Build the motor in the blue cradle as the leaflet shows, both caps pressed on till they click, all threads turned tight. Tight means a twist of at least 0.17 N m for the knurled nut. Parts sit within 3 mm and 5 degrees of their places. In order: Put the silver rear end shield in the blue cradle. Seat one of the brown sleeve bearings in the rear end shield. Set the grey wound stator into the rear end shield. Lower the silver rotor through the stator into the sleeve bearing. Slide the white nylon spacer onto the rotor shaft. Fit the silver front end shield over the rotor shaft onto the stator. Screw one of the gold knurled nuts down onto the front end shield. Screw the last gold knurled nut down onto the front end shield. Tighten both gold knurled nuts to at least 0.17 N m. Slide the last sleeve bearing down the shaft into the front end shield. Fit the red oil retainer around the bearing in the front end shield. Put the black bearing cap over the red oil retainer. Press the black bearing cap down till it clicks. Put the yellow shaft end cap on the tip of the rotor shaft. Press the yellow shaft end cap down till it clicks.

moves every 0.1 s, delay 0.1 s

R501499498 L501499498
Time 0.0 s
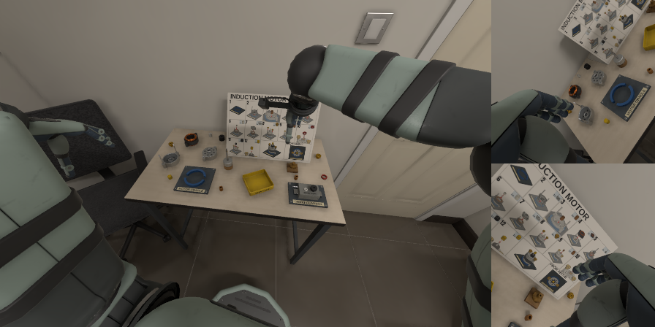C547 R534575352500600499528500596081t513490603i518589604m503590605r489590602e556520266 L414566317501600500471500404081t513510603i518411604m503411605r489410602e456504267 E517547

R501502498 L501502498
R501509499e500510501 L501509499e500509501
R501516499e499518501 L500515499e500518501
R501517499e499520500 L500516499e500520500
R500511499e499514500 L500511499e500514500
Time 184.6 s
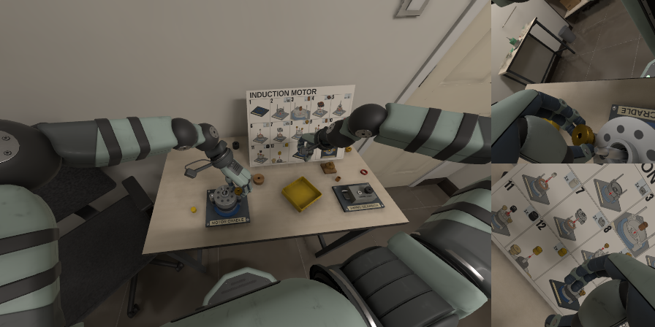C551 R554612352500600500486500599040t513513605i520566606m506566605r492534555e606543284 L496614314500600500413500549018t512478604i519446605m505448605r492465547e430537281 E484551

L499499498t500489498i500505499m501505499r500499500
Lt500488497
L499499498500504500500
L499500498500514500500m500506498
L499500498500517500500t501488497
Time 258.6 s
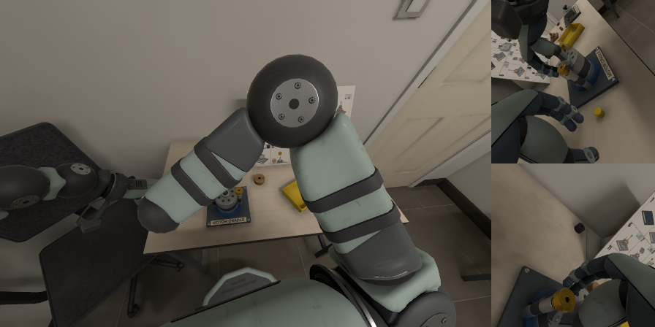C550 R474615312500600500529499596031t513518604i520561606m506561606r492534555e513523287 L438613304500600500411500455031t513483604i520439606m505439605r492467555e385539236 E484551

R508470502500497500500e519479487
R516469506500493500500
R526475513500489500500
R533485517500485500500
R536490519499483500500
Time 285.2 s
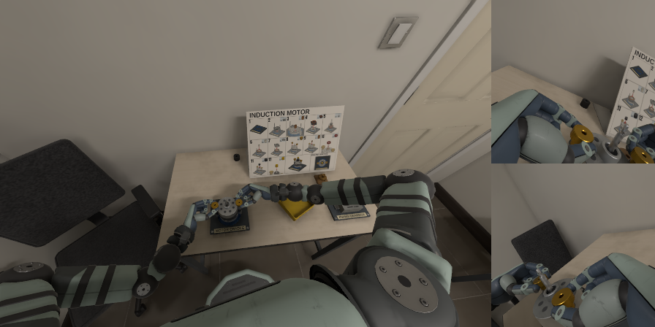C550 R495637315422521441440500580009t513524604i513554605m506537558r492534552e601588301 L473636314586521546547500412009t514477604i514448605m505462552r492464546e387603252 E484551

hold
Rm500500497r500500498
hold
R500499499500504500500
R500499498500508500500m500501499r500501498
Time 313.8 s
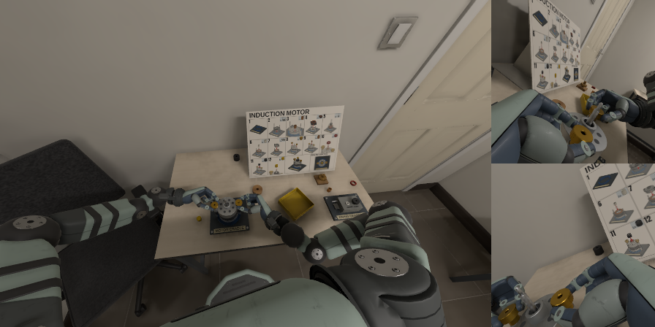C550 R495637315403520512513501599011t513522604i513553605m505537553r492536547e598611290 L473636314578521441440500420009t513477604i513447605m505462552r492464546e395585271 E484551

L495499500500503500500
hold
hold
L496499500500505500500
L496499501500509500500
L496499501500508500500
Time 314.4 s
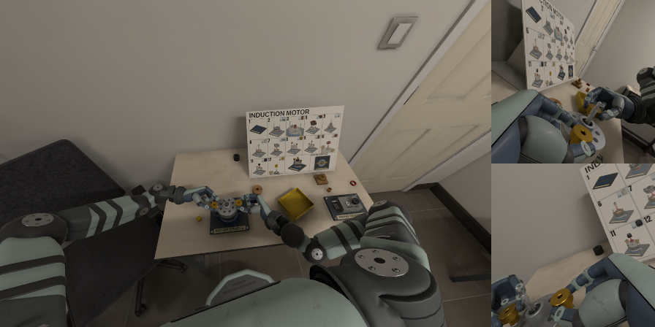C550 R495637315403520512513501599011t513522604i513553605m505537553r492536547e598611290 L473636314575521437435500424009t513477604i513447605m505462552r492464546e397586273 E484551

hold
hold
L495499500500505500500
L495499501500509500500
hold
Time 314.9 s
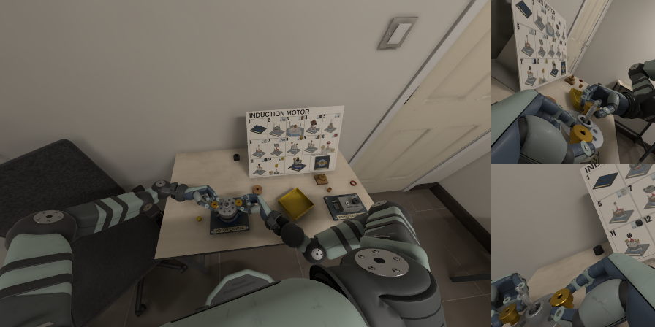C550 R495637315403520512513501599011t513522604i513553605m505537553r492536547e598611290 L473636314569520431429500429009t513476604i513447605m505462552r492464546e400588275 E484551

hold
Rt500526490i504477490
hold
Lt502473489i505528487
Lt501490497i502510497
Lt500501500i499500500
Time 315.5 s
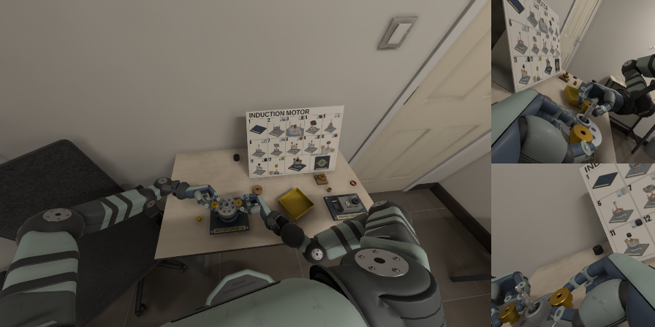C550 R495637315403521512513501599011t513522604i515553605m505537553r492536547e598611290 L473636314567520429427500432010t513477604i513446606m505462552r492464546e400588276 E484551

Li499500500
Li500501499
L499499499500501500500t500502500
Rt501526490 Lt500504500i501501499
Lt500506500i500497499m500501503r500501503
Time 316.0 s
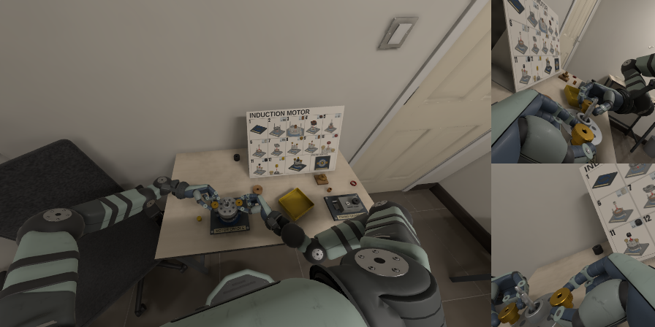C550 R496637315403521512513501599011t513522604i515553605m505537553r492536547e599611290 L473636314566520428426500432014t513479604i512441606m505462552r492464546e401588276 E484551

Lt500506500i500495499m500501505r500501504
Li500495499m500500505r500500506
Li500498500m500500505r500501505
Lm500500505r500501504
Lm500500504r500501503
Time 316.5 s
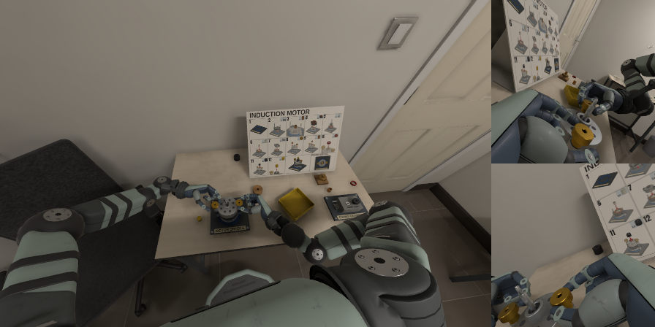C550 R496637315403521512513501599011t514522604i515553605m505537553r492536547e599611290 L473636314566520428426500432022t513484604i512437605m505463560r492466554e401588276 E484551

hold
hold
Rt502526490 L499500498501492500500
L499500496501484500500
L498499495500480500500
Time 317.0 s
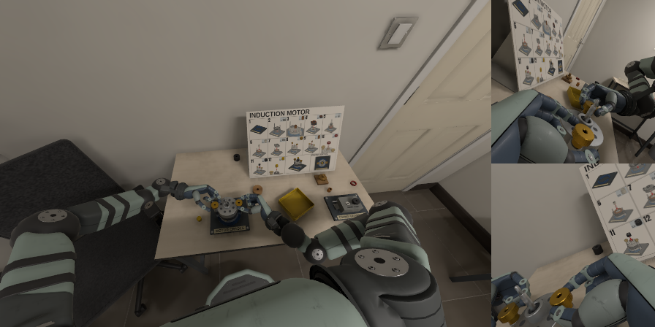C550 R496637315403521512513501599011t514522604i516553605m505537553r492536547e599611290 L473636314574521436434500425022t513484604i512437605m505463562r492466555e397586273 E484551

L498499495500480500500e479494479
L499500496500480500500
L499500496500480500500
L500499495500480500500
L500499495500480500500
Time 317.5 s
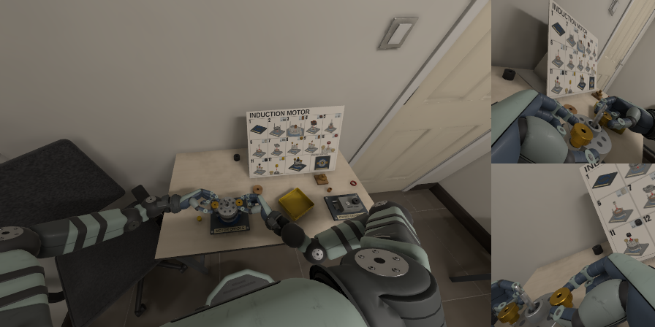C550 R496637315403521512513501599011t514522604i516553605m505537553r492536547e599611290 L473636313592521466465500406022t513485604i512437605m505463562r492466555e388583263 E484551

L500500496500480500500
L500500496500480500500
L501500495500480500500
L501500496500482500500
L500500497500488501500
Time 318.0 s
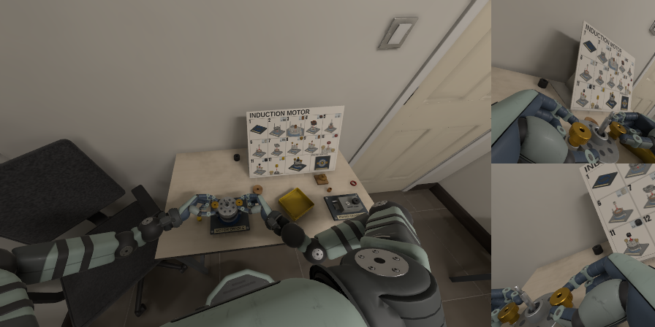C550 R496637315403521512513501599011t514522604i516553605m505537553r492536547e599611290 L473636313598521500500500400022t513485604i512437605m505463562r492466555e383586255 E484551

hold
hold
Rt503526490
hold
L501499503
L501499505
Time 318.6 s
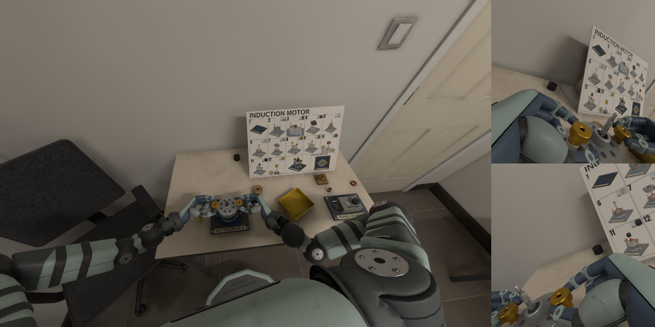C550 R496637315403521512513501599011t515522604i516553605m505537553r492536547e599611290 L473636313598521504504500400022t513485604i512437605m505463562r492466555e383587255 E484551

L500500504
hold
hold
L500499499
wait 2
L501500500
hold
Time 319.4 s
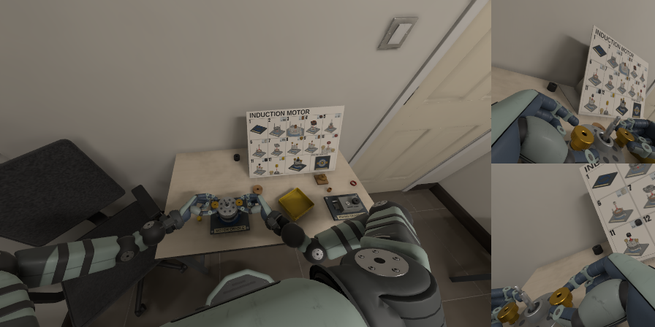C550 R496637315403521512513501599011t515522604i516553605m505537553r492536547e599611290 L473636314598521504504500400022t513485604i512437605m505463562r492466555e383587255 E484551

hold
L500500499
hold
hold
L499499498
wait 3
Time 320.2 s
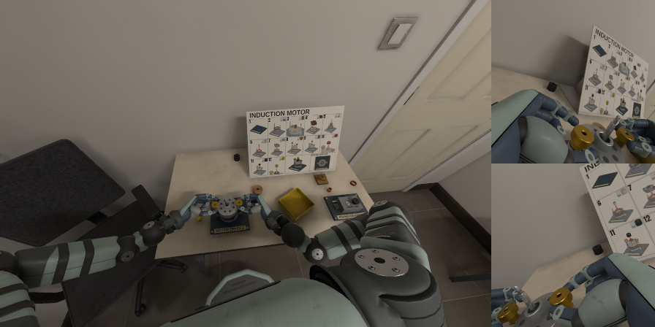C550 R496637315403521512513501599011t515522604i516553605m505537553r492536547e599611290 L473636314598521504504500400022t513484604i512437605m505463562r492466555e383587255 E484551

Lt500499500i500501500
Lt500496500i500504500
hold
Lt500496500i500504500
Lt500497500i500504500
Lt500497500i500504500
Lt500497500i500504500
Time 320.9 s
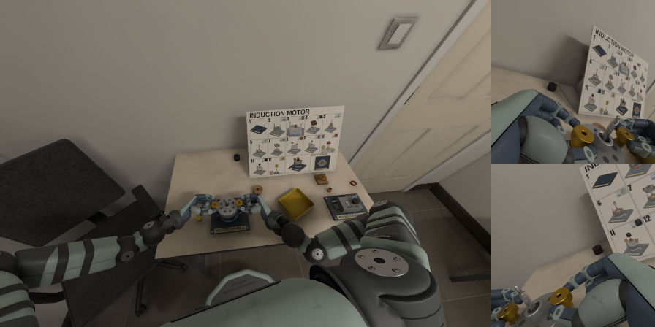C550 R496637315403521512513501599011t515522604i516553605m505537553r492536547e599611290 L473636314598521504504500400015t513480604i513442605m505463562r492466555e383587255 E484551

Lt500502500i500504500
Li500504500
Lt500493499i501506499
Lt501478494i503519493m500500498r500500498
Lt504466486i506530484m500500497
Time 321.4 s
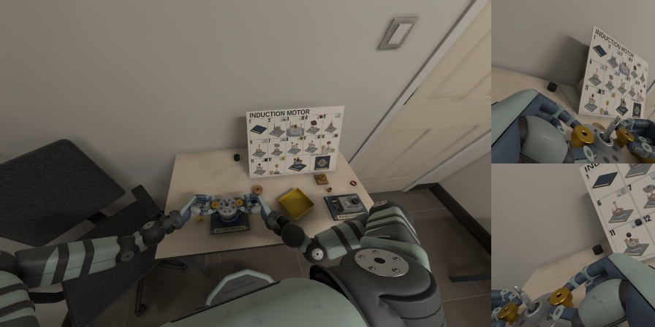C550 R496637315403521512513501599011t515522604i516553605m505537553r492536547e599611290 L473636314598521504504500400011t513478604i513446605m505463561r492466555e383587255 E484551

Lt504464483i507533481r500500497
Lt504464482i507534480m500500497
Lr500500498
Lm500500497r500500498
Lr500500498
Rt503526490 L498499499501501499500
L498499500501505499500m500500498r500500498
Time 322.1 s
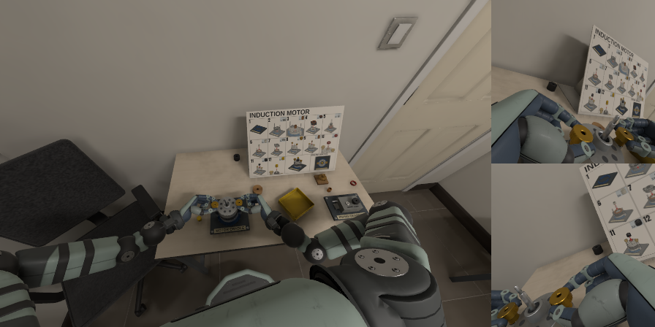C550 R496637315403521512513501599011t515522604i516553605m505537553r492536547e599611290 L473636314598521504504500400009t513477604i513447605m506463556r492466550e383587255 E484551

L498499500500508500500
L498499500
Lm500499498r500499499
L498499499500501500500
hold
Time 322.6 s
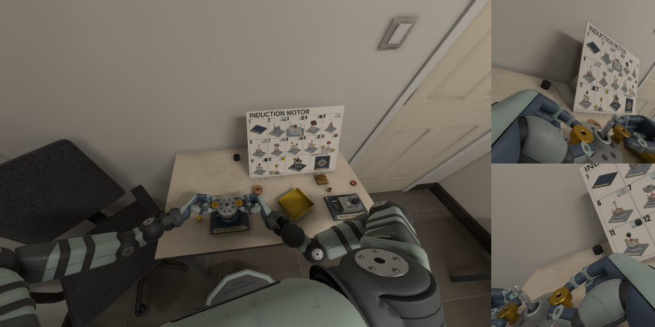C550 R496637315403521512513501599011t516522604i516553605m505537553r492536547e599611290 L473636314598521497497500400010t513477604i513447605m506462553r492466548e384586256 E484551

Lr500499499
hold
L497499500500505500500
L496499500500509500500
L496499500
